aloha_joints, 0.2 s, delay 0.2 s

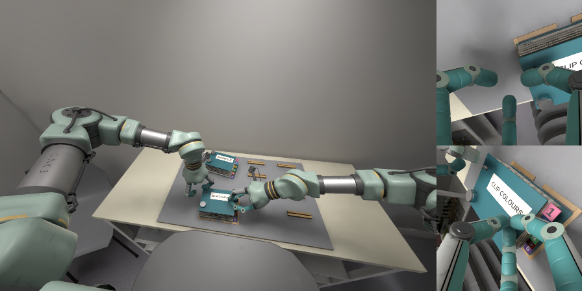R joints 81 40 -113 117 -98 22 -28, 397 -3 88, 0 77 -64, 0 -64 -77, 5, tips 0 -11 147, 9 5 147, -9 5 147. L joints 93 35 -110 115 -121 85 -24, 429 145 91, -1 -1 -100, 17 -99 1, 31, tips 0 23 132, 20 -12 132, -20 -12 133. Torso joints 368. Base. Camera 108 12 630, 74 11 -67, 15 -99 0
[1.619, 0.610, -1.926, 2.013, -2.103, 1.487, -0.423, 0.22, 0.000, 0.023, 0.132, 0.020, -0.012, 0.132, -0.020, -0.012, 0.133, 1.419, 0.704, -1.980, 2.046, -1.710, 0.377, -0.483, 0.03, 0.000, -0.011, 0.147, 0.009, 0.005, 0.147, -0.009, 0.005, 0.147, 0.368, 0.000, 0.000, 0.000]

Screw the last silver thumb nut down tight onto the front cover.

[1.543, 0.619, -1.866, 1.582, -2.037, 1.496, -0.270, 0.21, 0.000, 0.023, 0.132, 0.020, -0.011, 0.132, -0.020, -0.012, 0.132, 1.416, 0.702, -1.982, 2.043, -1.711, 0.377, -0.483, 0.06, 0.000, -0.010, 0.147, 0.009, 0.008, 0.147, -0.009, 0.010, 0.148, 0.368, 0.000, 0.000, 0.000]
